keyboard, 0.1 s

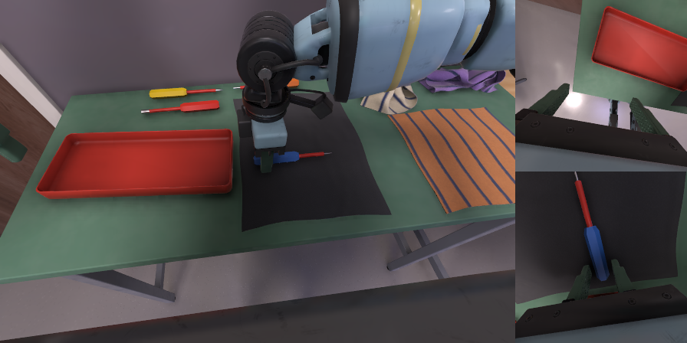R 13 360 276, 1 100 0, 12 -1 -99, 38. L -342 204 160, 0 100 0, 99 0 12, 110. Base. Head -7 56. Camera 378, 0 83 56, 100 0 0

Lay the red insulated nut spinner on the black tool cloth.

R> a1 r11 w2 j1 z3
